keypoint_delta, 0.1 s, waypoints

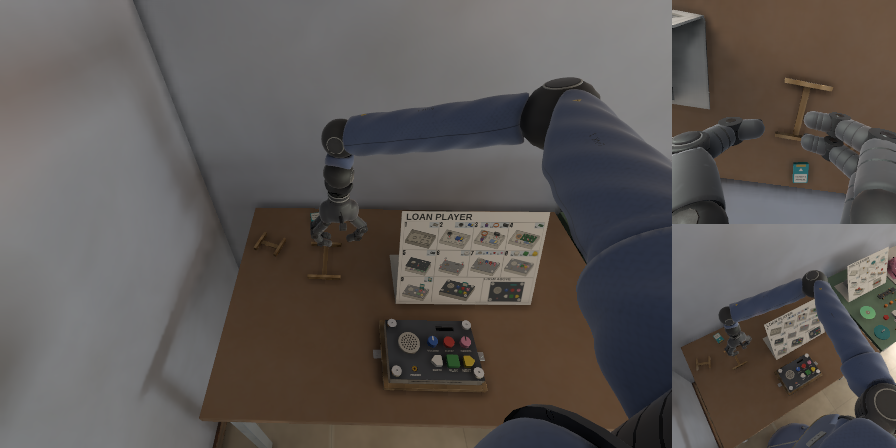R 7 783 643, 0 100 -1, -100 0 -9, 45, tips 0 -35 159, 15 33 160, -15 32 160. Base. Camera 924, 0 74 67, 100 0 0

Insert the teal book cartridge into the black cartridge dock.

R464510576504501502495501505t500499500i500501500m500501500 B500500500
